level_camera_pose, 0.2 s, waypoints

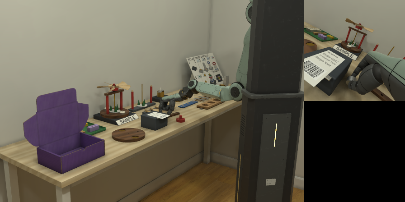R 75 693 2152, -30 94 -13, -84 -20 51, 3, tips 19 40 149, 21 71 150, 8 53 80, -13 49 72. Base. Camera 735, 0 27 96, 100 0 0
R519673788470594487416480551003t500500500i500500500m500500500r500500500 B500500500

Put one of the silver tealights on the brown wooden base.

R520673788457590494421466551000t500506499i501494498
